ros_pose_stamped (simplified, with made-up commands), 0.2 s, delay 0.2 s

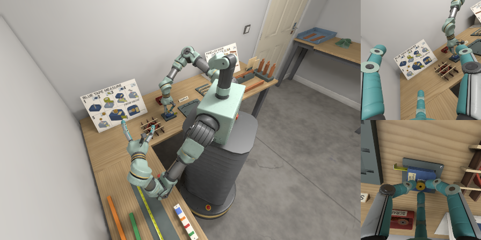R 462 -145 67, 0 0 -100, 78 63 -1, 23, tips 0 -19 147, 17 10 147, -17 10 147. L 340 321 372, 66 -75 -7, -75 -66 3, 142, tips 0 82 147, 71 -41 147, -71 -41 147. Base. Camera -97 663 979, 33 -60 -73, -89 -45 -3
right_pose: {position: {x: 0.4616, y: -0.1455, z: 0.0673}, orientation: {x: -0.432, y: -0.902, z: 0.002, w: 0.002}}
right_gripper: {position: 0.0227}
right_thumb: {thumb_x: 0.0000, thumb_y: -0.0191, thumb_z: 0.1467}
right_index: {index_x: 0.0171, index_y: 0.0095, index_z: 0.1468}
right_middle: {middle_x: -0.0166, middle_y: 0.0100, middle_z: 0.1472}
left_pose: {position: {x: 0.3404, y: 0.3206, z: 0.3725}, orientation: {x: 0.671, y: -0.290, z: 0.617, w: 0.291}}
left_gripper: {position: 0.1421}
left_thumb: {thumb_x: 0.0000, thumb_y: 0.0820, thumb_z: 0.1466}
left_index: {index_x: 0.0711, index_y: -0.0411, index_z: 0.1465}
left_middle: {middle_x: -0.0711, middle_y: -0.0410, middle_z: 0.1465}
base: {forward: 0.0000, left: 0.0000, turn_left: 0.000}

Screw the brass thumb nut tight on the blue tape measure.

right_pose: {position: {x: 0.4615, y: -0.1458, z: 0.0641}, orientation: {x: -0.520, y: -0.854, z: -0.002, w: 0.002}}
right_gripper: {position: 0.0034}
right_thumb: {thumb_x: 0.0000, thumb_y: -0.0107, thumb_z: 0.1438}
right_index: {index_x: 0.0069, index_y: 0.0042, index_z: 0.1430}
right_middle: {middle_x: -0.0054, middle_y: 0.0030, middle_z: 0.1432}
left_pose: {position: {x: 0.3403, y: 0.3208, z: 0.3725}, orientation: {x: 0.671, y: -0.290, z: 0.617, w: 0.290}}
base: {forward: 0.0000, left: 0.0001, turn_left: 0.000}
